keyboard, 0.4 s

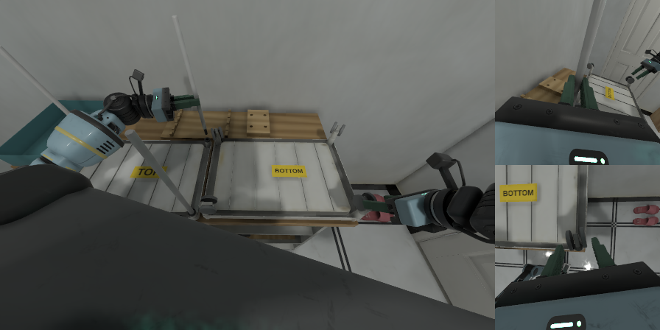R 334 394 167, -10 88 46, 98 0 22, 52. L -165 306 474, 96 3 28, 28 0 -96, 12. Base. Head 17 54. Camera 523, 0 81 58, 100 0 0

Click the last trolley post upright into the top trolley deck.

L> a1 f8 s2 x12
